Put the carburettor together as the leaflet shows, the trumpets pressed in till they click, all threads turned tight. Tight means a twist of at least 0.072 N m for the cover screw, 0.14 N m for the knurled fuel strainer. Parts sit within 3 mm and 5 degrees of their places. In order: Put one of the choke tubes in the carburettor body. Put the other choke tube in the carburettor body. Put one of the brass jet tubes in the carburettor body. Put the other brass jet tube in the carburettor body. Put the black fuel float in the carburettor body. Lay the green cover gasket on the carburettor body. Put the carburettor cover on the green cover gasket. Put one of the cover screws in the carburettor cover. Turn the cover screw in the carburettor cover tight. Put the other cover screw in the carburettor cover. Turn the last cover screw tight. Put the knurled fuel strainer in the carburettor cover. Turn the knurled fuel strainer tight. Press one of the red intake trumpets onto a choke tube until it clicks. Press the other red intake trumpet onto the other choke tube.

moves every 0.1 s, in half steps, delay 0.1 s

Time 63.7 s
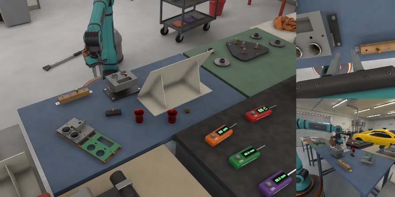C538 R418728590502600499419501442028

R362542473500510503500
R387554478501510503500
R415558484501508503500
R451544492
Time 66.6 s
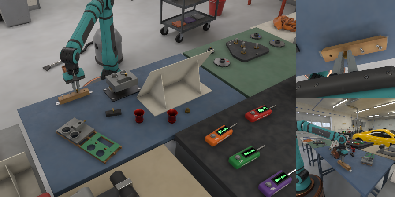C538 R392747584500600500415500447010

R523396505
R547384508
R581392513
R611408519
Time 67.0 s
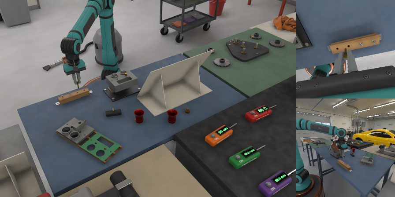C538 R398729585499600500415499447010

R633430521
R645446524
R651462525
R653474526
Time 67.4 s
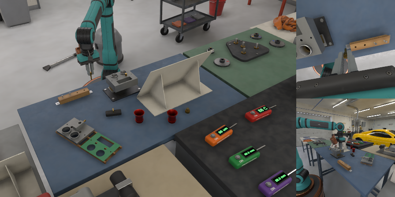C538 R421719588499600500415499448010

R653488526
R645502524
R617516520
R582526515
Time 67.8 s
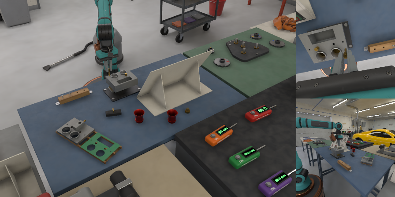C538 R445719592499600500415499447010

R544524508
hold
hold
hold
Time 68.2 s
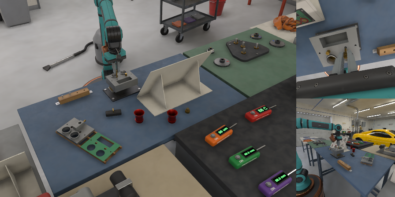C538 R450722593500600500415500447010

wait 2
R500502500502500501500
R501506498505500503500
R501510498507500504500
R501510498
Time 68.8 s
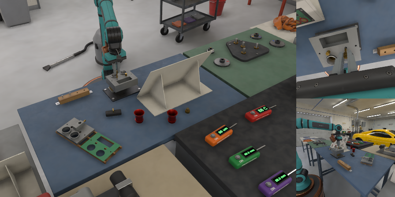C538 R451723592499600502415500447010

R500510500502500504500
R499510502
R499512502
R501512503
